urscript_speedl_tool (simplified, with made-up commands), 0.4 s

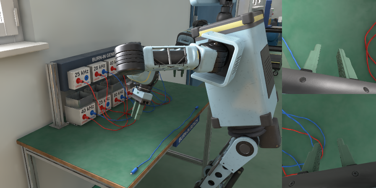R 233 445 1541, 2 87 49, 100 -1 -2, 34. L -27 505 1064, -31 92 -25, -40 12 91, 34. Base. Camera 624, 0 35 94, 100 0 0

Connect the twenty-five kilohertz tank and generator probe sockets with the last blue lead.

right: speedl(in_tool([-0.141, 0.090, 0.027, -0.34, 0.01, 0.62]), a=5)
right: rq_move(176)
left: speedl(in_tool([0.070, -0.201, 0.091, 0.20, 0.04, -0.53]), a=5)
left: rq_move(176)
set_base([0.000, 0.000, 0.000])
